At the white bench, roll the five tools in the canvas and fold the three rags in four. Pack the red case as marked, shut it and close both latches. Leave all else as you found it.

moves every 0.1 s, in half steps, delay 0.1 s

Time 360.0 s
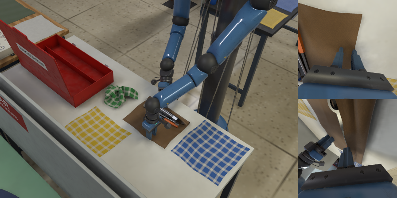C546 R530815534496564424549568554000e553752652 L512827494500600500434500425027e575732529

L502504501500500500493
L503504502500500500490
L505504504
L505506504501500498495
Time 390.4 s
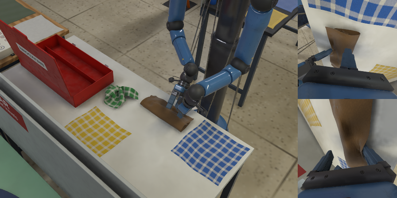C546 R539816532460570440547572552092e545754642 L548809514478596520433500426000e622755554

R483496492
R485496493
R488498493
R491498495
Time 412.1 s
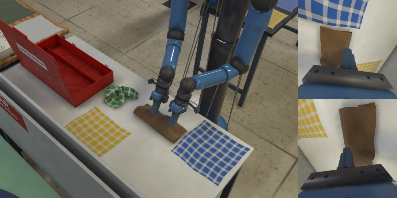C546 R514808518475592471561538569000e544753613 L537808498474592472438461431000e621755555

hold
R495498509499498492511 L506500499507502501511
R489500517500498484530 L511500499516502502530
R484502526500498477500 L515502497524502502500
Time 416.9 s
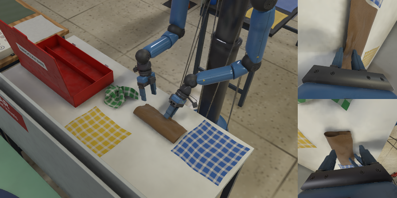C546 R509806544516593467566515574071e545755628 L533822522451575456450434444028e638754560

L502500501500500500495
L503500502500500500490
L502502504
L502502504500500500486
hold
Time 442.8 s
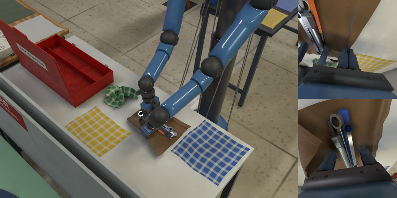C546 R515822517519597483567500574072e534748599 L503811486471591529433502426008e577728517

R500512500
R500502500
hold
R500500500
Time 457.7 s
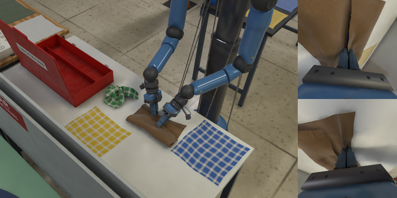C546 R517825530513592463565520573007e543755622 L522823508441572463451432446008e627755558

R510500516 L501502498
R509500515
R508500512 L500500500
R508500512
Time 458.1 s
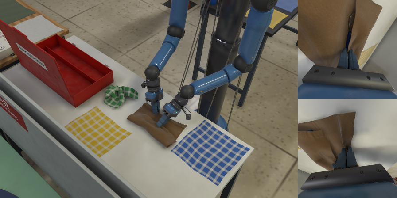C546 R519825533513592463565520573007e545755626 L522823508441572463451432446008e627755558

R507500511
R505500509
hold
hold
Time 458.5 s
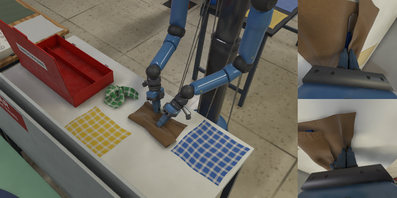C546 R520825535513592463566520573007e546755628 L522823508441572463451432446008e627755558

hold
L502500501
L503498502
L505498507
L507496508
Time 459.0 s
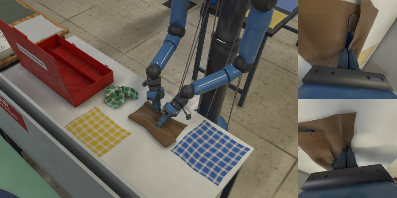C546 R520825535513592463565520573007e546755628 L522823509441572463451432446008e627755558

L507496508
L506496505
L506496505
L505498504
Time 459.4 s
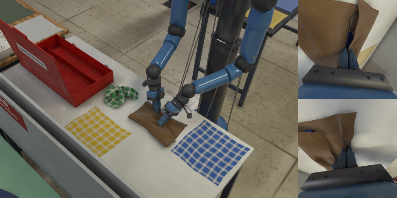C546 R521825535513592463565520573007e546755628 L524822510441572463451432446008e629755559

hold
hold
L499498502500500500512
hold
hold
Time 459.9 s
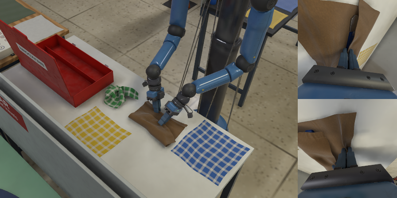C546 R521825535513592463565520573007e546755628 L524822511441572463451432446008e630755559

hold
hold
hold
hold
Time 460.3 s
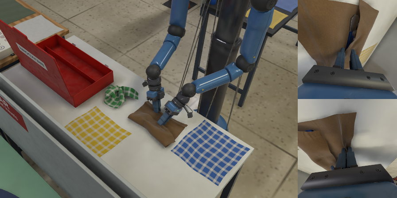C546 R521825535513592463565520573007e546755628 L524822511441572463451432446020e630755559

hold
hold
R502498501 L505494504500500503500
R502496501 L511486509500500503503
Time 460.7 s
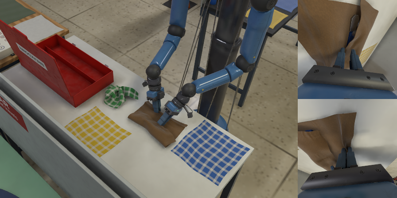C546 R521825535513592463565520573007e546755628 L524821511441572463451432446020e630755559

L516480512
L520478516500500500505
L522476515
L522478515500500500506
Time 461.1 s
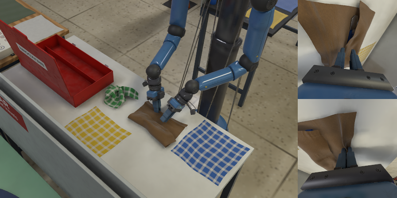C546 R521824535513592463565520573007e546755628 L528817514440571464452431446024e635755561

R500494500496500502500 L523484519501500498500
R498490499495500503500 L527492521
R498488499493500505500 L527494521501500498500
R498488499493500505500 L527492521501500498504
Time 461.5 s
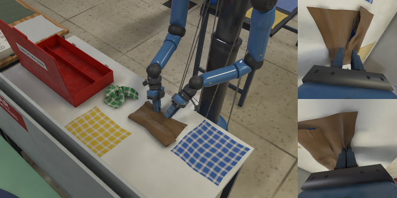C546 R520823535511591461565523572007e547755629 L533814518441572464451432445026e641754563

R498490499495500506500 L527492521
R498488499495500506500 L527494521503500500500
R498484496493500505500 L527500521
R497480495492500507500 L525504520501500498505
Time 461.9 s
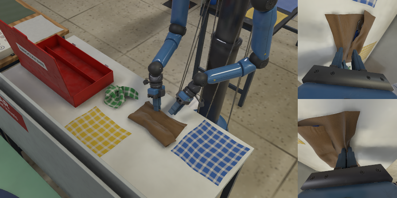C546 R520821534507590457564529571007e548755632 L539813522441573465451433444030e648752564

R498478496492500507500 L523506519
R498478496492500507500 L522508517
R498482496493500505500 L519508515
R498486496495500503500 L514506511
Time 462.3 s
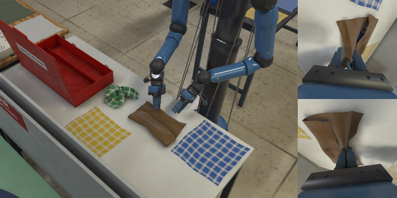C546 R519816533503587452562537569007e549755634 L544814526442573465450434444035e653751565

L508502506
R500496500499500502500
hold
hold
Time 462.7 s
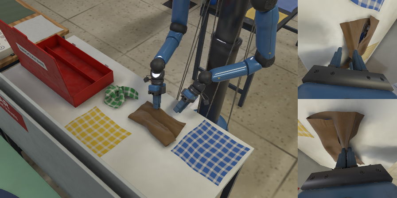C546 R519815533501587450562539568007e549755635 L546815527442574465450434444035e655750565

R500498500498500499500 L497504500498496499503
R500498500496498499500 L493508499497492498504
R500498500496498499500 L487510497498486496500
R500498500496498499500 L485510496497482495500
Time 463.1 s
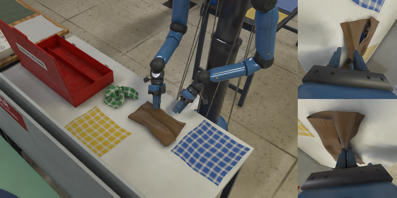C546 R519815532502586448561540568007e549755636 L545816527444574462452434443039e654751563

R497496500496498499500 L485510496495482496500
R497496500496498499500 L487512494497482495503
R500496500493498499500 L485512496497482495500
R500498500494498498500 L485510496497484495500
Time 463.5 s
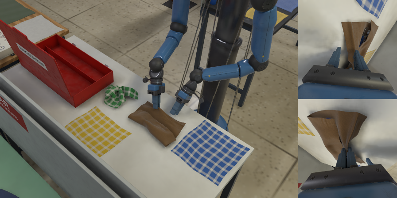C546 R519814532503584445561542568007e550755636 L541819526453575452458434438042e647753560

R500498500496498499500 L488508493498488496500
L488506490500492497500
R500498500 L486504486498496499500
L487504484
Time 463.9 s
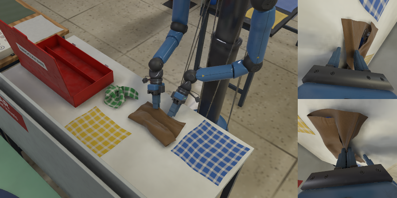C546 R519814532504582443560543567007e550755637 L538821524459575448461434436042e639754559

L488502483
L491500483
L490498484
L491498485
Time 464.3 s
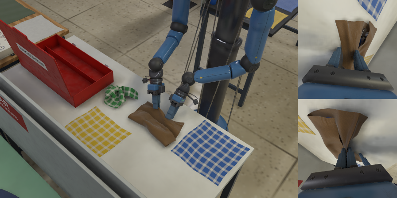C546 R519814532504582443560543567007e550755637 L536821520459575447461434436042e636755559

L493498487
L495500491
hold
hold
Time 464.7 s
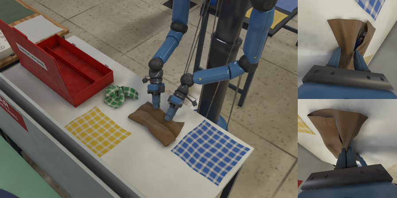C546 R519814532504582443560543567007e550755637 L534821517459575447461434436042e634755559

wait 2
R497496498 L503498505502502501500
R494492495 L504498511502504501500
R491490493 L507500513502506501500
R490490490 L509500515502508501500
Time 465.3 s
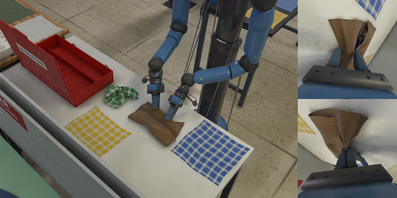C546 R518813531504582443560543567007e550755636 L534821519458575448461434436042e635755559

R489490488 L507498511502508501500
R487490487
R486492486 L502502501500504500500
R486494486 L500502503
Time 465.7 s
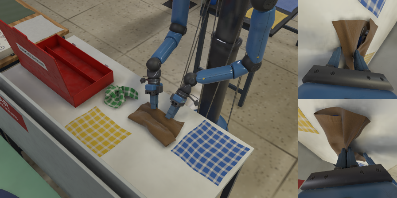C546 R515811529504582443560543567007e548755633 L536821521455575451458434437042e638754560

R487494487 L502500504500504500500
R489492488
R492494491 L502500501500502500500
R494496495 L500500503500502500500
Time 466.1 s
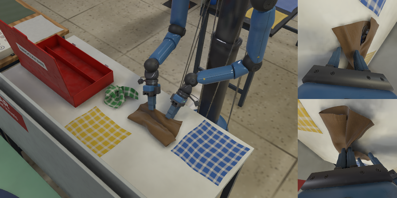C546 R512810526504582443560543567007e547755630 L536821521454575453456434439042e639754560

R497496498
R498498499 L500498500
hold
hold
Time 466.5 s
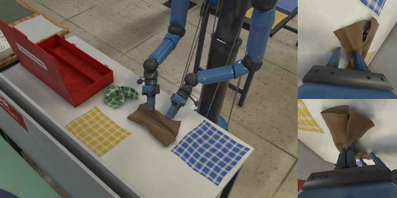C546 R512810525504582443560543567007e546755629 L536821521453575453456434439042e639754560

hold
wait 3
L494496501498500503508
L490492500497502507520
L486490499496502512500
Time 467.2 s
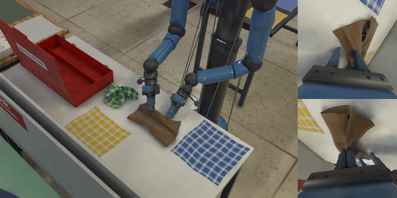C546 R511810525504582443560543567007e546755629 L535820521452574452457433440042e639754560

L483488499494500513522
L483492496494498511500
L485494490497498507510
L484494488496496505500
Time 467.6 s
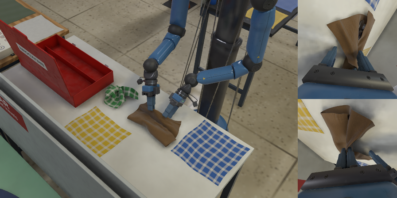C546 R512810525504582443560543567007e546755629 L532819521446567449463427442065e639754560

L486496486496496505500
L487498487498498503500
L490498484
L490498484
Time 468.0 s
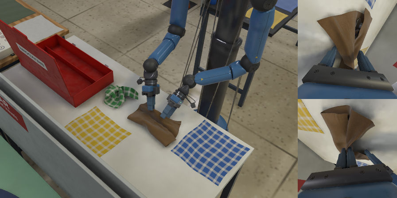C546 R511810525504582443560543567007e546755629 L528818517445565447466425443065e636755560

L491498485
L496496486
L500492490499500502496
L503486493
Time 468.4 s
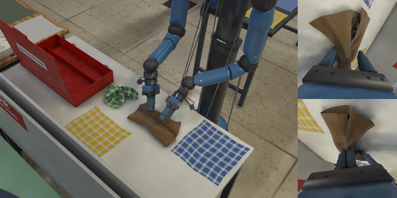C546 R511810525504582443560543567007e546755629 L527817514445565447466425443065e634755560

L508484493500500500491
L511486493
L512486492500498500496
L511488493
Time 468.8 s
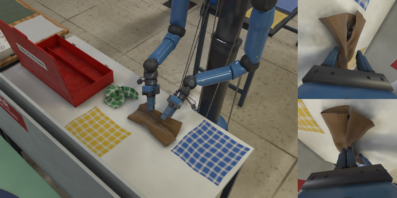C546 R512810525504582443560543567007e546755629 L529814512445565447466425443053e636755560

L511490493500500500500
L509492495
L508494496
L504496498
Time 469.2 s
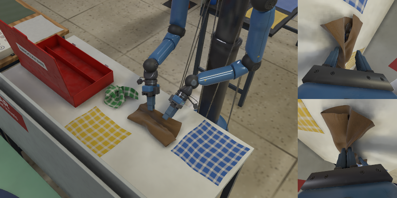C546 R511810525504582443560543567007e546755629 L531812511445565447467425443052e638754561

L500498500500500500497
hold
hold
hold
hold
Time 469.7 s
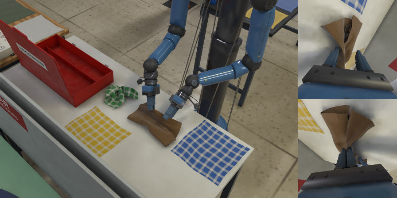C546 R511810525504582443560543567007e546755629 L531812511445565447467425443050e638754561

hold
hold
L504498495500502500500
L506498492501502498500
L509498489502502497500
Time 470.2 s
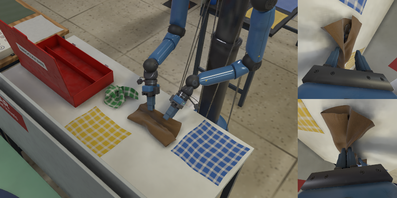C546 R511810525504582443560543567007e546755629 L532812510445565447466425443049e639754561

L511498486504504498497
L513498487504506498500
L511498486502504497496
L511498486504504495500
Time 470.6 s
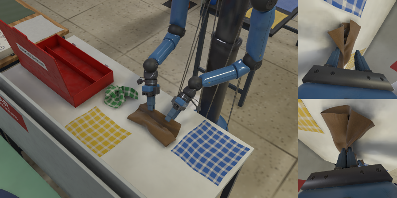C546 R511810525504582443560543567007e546755629 L534811507445567451463427442045e640754563

L511496486505504497500
L511496486505504497500
L510496485507504495497
L508496486507504495500
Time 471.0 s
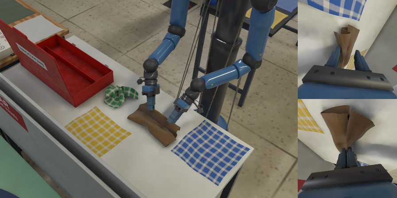C546 R511810525504582443560543567007e546755629 L536811504445571455459431441043e640754564

L507496488505504497500
L507496491505502497500
L505496494504502498500
L502498497
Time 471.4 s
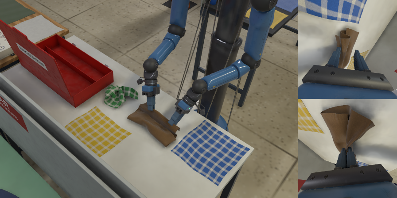C546 R511810525504582443560543567007e546755629 L538810502446574460455435439043e638754564

hold
hold
L503502505498498499504
L508504509494496498511
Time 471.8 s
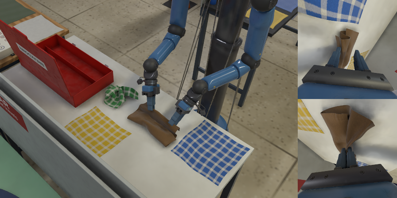C546 R511810525504582443560543567007e546755629 L538810501446574460455435439043e638754565

L513506513493494497500
L516510515493492497516
L513514513493496499500
L508518509493502502503
